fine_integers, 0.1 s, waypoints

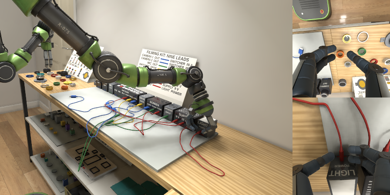R 628 -582 39, 2 0 -100, -3 100 0, 26, tips 0 -22 130, 12 21 131, -12 21 131. L 372 369 176, 0 1 -100, 18 98 1, 24, tips 0 21 146, 12 -19 147, -12 -20 147. Base. Camera -102 -966 447, 68 66 -33, 71 -70 7
62824,-58174,3888,-483,31164,-40,2617,0,-2230,12963,1152,2095,13089,-1151,2097,13082,37203,36931,17613,2789,31265,87,2405,0,2140,14564,1152,-1941,14672,-1151,-2010,14672,0,0,0

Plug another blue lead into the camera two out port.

59995,-57471,6760,-351,31163,-47,2808,0,-2333,12983,1152,2190,13084,-1151,2193,13077,37194,36936,17571,2788,31263,74,2443,0,2116,14557,1151,-1935,14611,-1151,-2034,14692,-3,4,-3
